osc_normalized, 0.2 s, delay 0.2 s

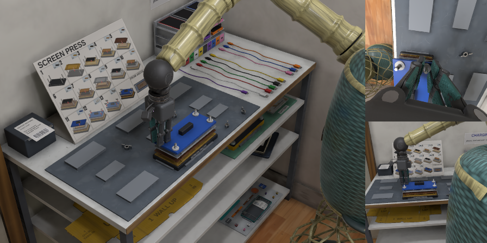R 670 190 94, 0 0 -100, 91 -41 0, 17. Base. Camera 80 1346 1107, 33 -74 -59, -91 -40 0

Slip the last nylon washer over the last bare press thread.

[0.002, -0.001, 0.000, 0.000, 0.000, 0.000, 0.48, 0.000, 0.000, 0.000]
